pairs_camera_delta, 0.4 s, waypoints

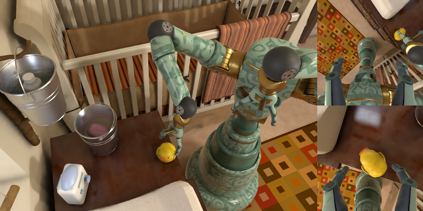R 35 138 867, -29 76 58, -64 -61 47, 72, tips 0 -41 97, 0 41 97. L 235 25 617, 0 61 79, -89 -36 28, 83, tips 0 50 96, 0 -49 97. Camera 868, 0 -61 -79

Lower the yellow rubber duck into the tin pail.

R: position x=-12 y=+31 z=+23 rotation rx=+0.1 ry=-0.2 rz=+0.6 grip=-32 thumb thumb_x=+0 thumb_y=+13 thumb_z=+0 index index_x=+0 index_y=-20 index_z=+0 | L: position x=+0 y=+1 z=+0
